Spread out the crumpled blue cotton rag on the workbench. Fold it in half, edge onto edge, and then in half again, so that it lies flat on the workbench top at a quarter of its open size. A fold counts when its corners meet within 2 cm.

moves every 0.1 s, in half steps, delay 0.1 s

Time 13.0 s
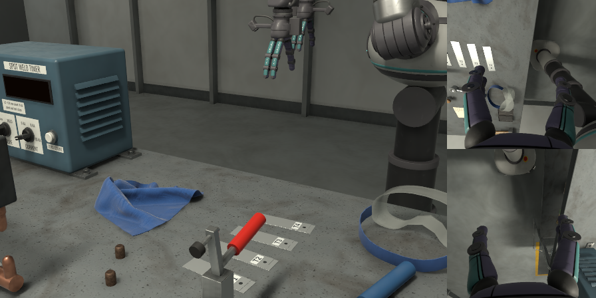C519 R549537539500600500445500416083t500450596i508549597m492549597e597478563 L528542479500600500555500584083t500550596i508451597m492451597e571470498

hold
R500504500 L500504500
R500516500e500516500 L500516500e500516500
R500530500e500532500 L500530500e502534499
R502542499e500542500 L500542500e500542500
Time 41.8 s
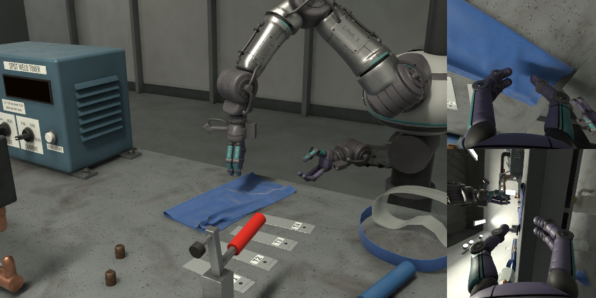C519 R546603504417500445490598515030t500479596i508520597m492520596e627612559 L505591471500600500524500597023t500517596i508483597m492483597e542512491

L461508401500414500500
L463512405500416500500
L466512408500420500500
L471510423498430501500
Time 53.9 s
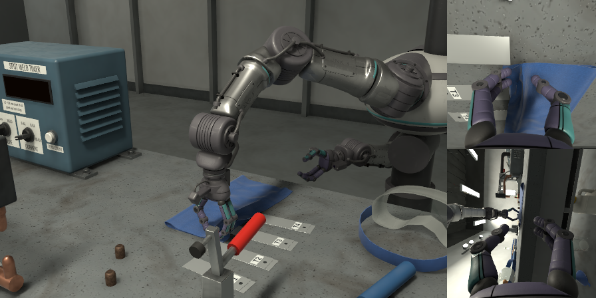C519 R546603504417500445490598515030t500479596i508520597m492520596e627612559 L494601429498600501418498558024t500518596i508483597m492483596e527533466

hold
Lt500499500i500501500m500501500
Lt500496500i500505500m500504500
hold
Lt500496500i500505500m500504500
Lt500496500i500505500m500504500
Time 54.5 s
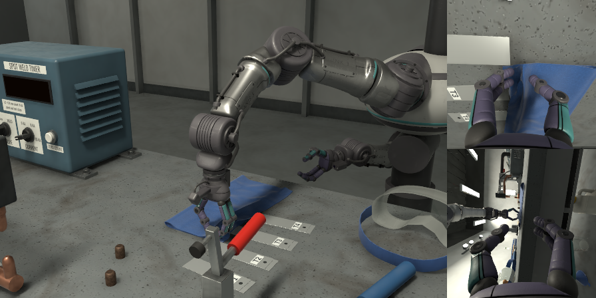C519 R546603504417500445490598515030t500479596i508520597m492520596e627612559 L494601428498600501418498558016t500514596i508487597m492487596e527533466

Lt500496500i500505500m500504500
Lt500496500i500505500m500504500
Lt500496500i500505500m500504500
Lt500496500i500505500m500504500
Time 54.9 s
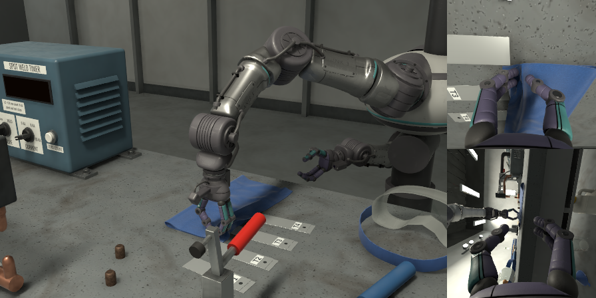C519 R546603504417500445490598515030t500479596i508520597m492520596e627612559 L494601428498600501418498558008t500510596i508492597m492491596e527533466

Lt500496500i500505500m500504500
Lt500496500i500505500m500504500
Lt500496500i500505500m500505500
Lt500496500i500506500m500505500
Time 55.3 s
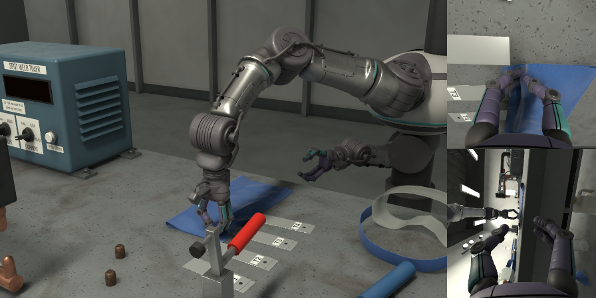C519 R546603504417500445490598515030t500479596i508520597m492520596e627612559 L494601428498600501418498558000t500506596i508497597m492495597e527533466

Lt500495500i500506499m500505500
Lt500494500m500506500
Lt500495499i500504498m500505499
Lt500491496i500510496m500507497
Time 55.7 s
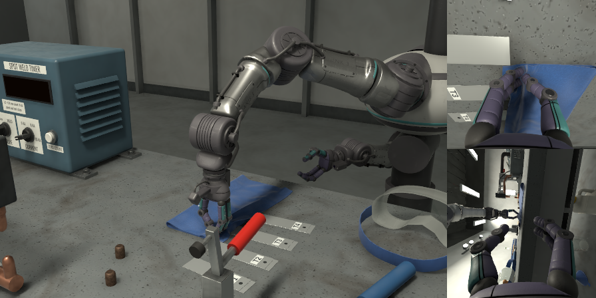C519 R546603504417500445490598515030t500479596i508520597m492520596e627612559 L494601428498600501418498558000t500505598i508497599m492497598e527533466

Lt500485492i500514494m500512494
Lt500482489i500516491m500514492
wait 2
Li500515492
L500496500
L498490501
L498486501
L499482503
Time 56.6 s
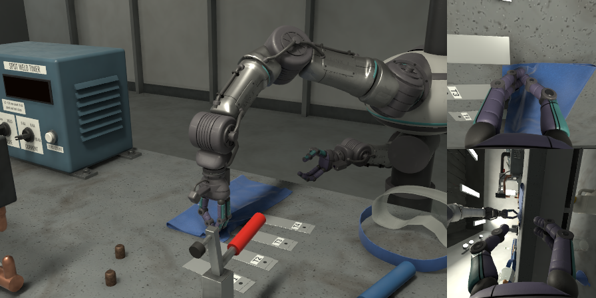C519 R546603504417500445490598515030t500479596i508520597m492520596e627612559 L494600429498600501418498558000t500504597i508499598m492498598e527533466

L497480503
L496482501
L498488501
hold
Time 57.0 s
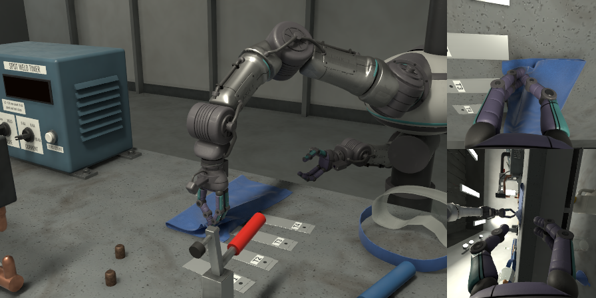C519 R546603504417500445490598515030t500479596i508520597m492520596e627612559 L493596429498600501418498558000t500504597i508499598m492498598e528531467

hold
hold
L512502491499506498500
L520504484499510498500
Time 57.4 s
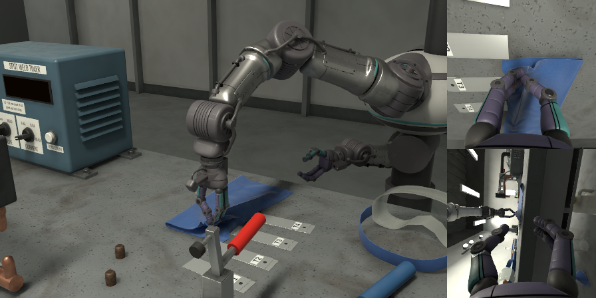C519 R546603504417500445490598515030t500479596i508520597m492520596e627612559 L494596429498600501419498558000t500504597i508499598m492498598e528531467

L520508484500508500500
L514512491500506500500
L506516498
L500516500
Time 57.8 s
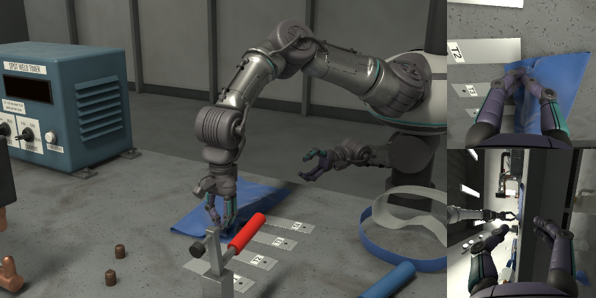C519 R546603504417500445490598515030t500479596i508520597m492520596e627612559 L497598426499600501422499563000t500504597i508499598m492498598e528530465

L499514503
L497512503
hold
L500502500
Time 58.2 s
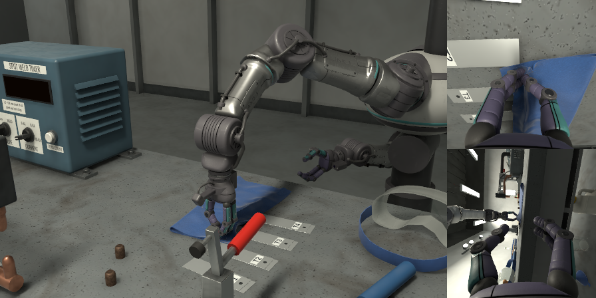C519 R546603504417500445490598515030t500479596i508520597m492520596e627612559 L497601427499600501422499563000t500504597i508499598m492498598e528532465

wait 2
L501502502
L500504504501502502500
L492504512501504502500
L482504520502506499500
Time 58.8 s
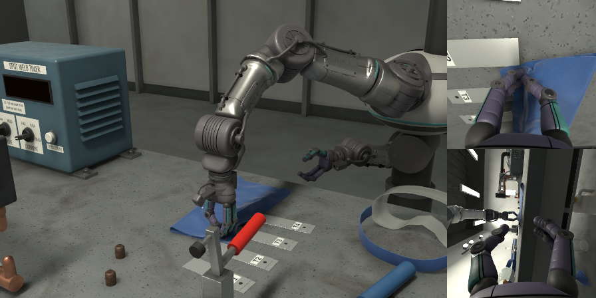C519 R546603504417500445490598515030t500479596i508520597m492520596e627612559 L497601427499600501422498563000t500504597i508499598m492498598e528532465

L476504526502506499500
L474504527500506500500
L477504524500506500500
L482502520500506500500
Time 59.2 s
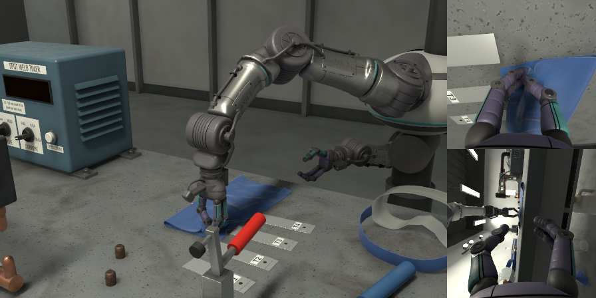C519 R546603504417500445490598515030t500479596i508520597m492520596e627612559 L492601432499600501426498567000t500504597i508499598m492498597e527534468

L490500512
L495498504
hold
hold
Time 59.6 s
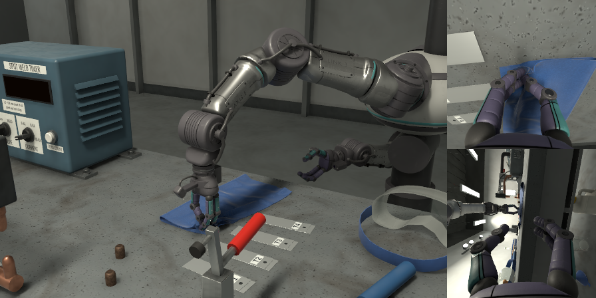C519 R546603504417500445490598515030t500479596i508520597m492520596e627612559 L490601434499600501427498568000t500504597i508499598m492498597e526534468

hold
Lt500486492i500512493m500511494
Lt500496496i500501497m500501498
Lt500509498i500489498m500489499
Lt500513499i500485499m500486499
Lt500514500i500484500m500485500
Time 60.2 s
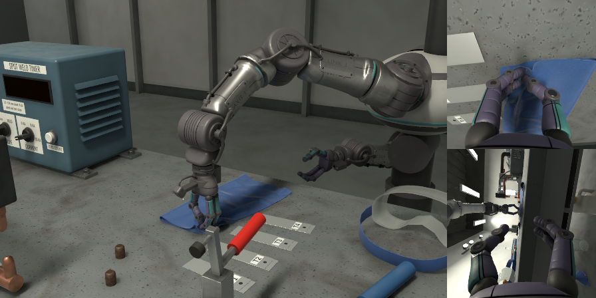C519 R546603504417500445490598515030t500479596i508520597m492520596e627612559 L490601434499600501427498568002t500507595i508495596m492494596e526534468

Lt500508500i500491500m500491500
Lt500503500m500496500
hold
Lt500499500
Li500501500m500501500
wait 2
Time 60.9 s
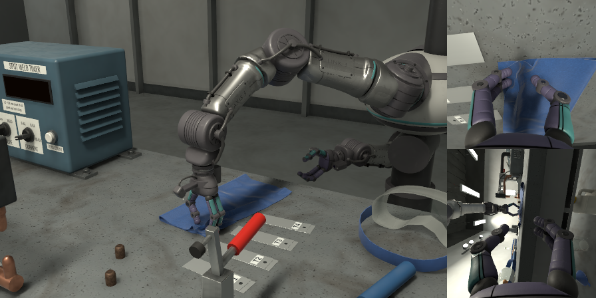C519 R546603504417500445490598515030t500479596i508520597m492520596e627612559 L490601434499600501427498568022t500517596i508483596m492483596e526534468

L504492499t500503500i500498500m500498500
L506484498
L507478497
L507476497
